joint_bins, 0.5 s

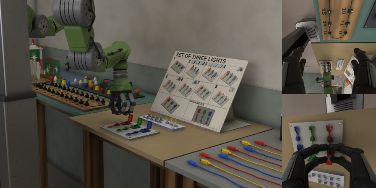R joints -29 -20 33 79 125 132 76, 333 -91 45, -13 -21 -97, 9 97 -22, 0, tips 18 -8 130, 18 5 130, -18 10 131, -18 -12 131. L joints 25 -30 77 57 133 156 -93, 401 261 201, -6 -37 -93, 99 -14 -1, 126, tips 18 74 147, 18 -74 147, -18 -74 147, -18 74 147. Torso joints 839. Base. Camera -715 -1334 489, 66 72 -21, 73 -68 0

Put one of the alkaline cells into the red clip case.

128 131 121 126 134 119 135 1 128 128 128 128 128 128 128 128 128 128 128 128 128 127 128 128 128 128 128 255 128 128 128 128 128 128 128 128 128 128 128 128 128 128 128 128
